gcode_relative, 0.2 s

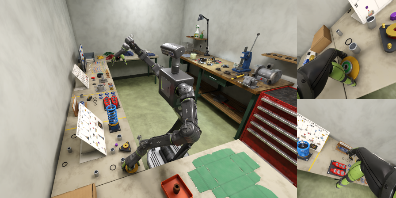R 400 -359 524, 0 0 -100, 98 -20 0, 96, tips 15 -13 123, 24 106 124, 6 106 125, -10 41 66, -22 39 60. L 504 337 16, 0 1 -100, -100 2 0, 89, tips 15 6 125, 24 -101 126, 6 -94 125, -10 -40 66, -21 -39 60. Base. Camera 607 951 929, -30 -80 -51, -94 35 0

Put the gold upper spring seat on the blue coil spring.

T1 G91 G1 X-0.4 Y-0.1 Z0.1
T2 G91 G1 X-0.5 Y0.0 Z2.0 A0.0 B0.0 C0.0 S67.6
T2 M100 (thumb) 1.0 -31.1 -1.7
T2 M100 (index) -1.0 15.3 2.4
T2 M100 (middle) 0.0 13.5 -2.5
T2 M100 (ring) 0.0 0.0 -1.0
T2 M100 (little) 0.0 0.0 -2.0
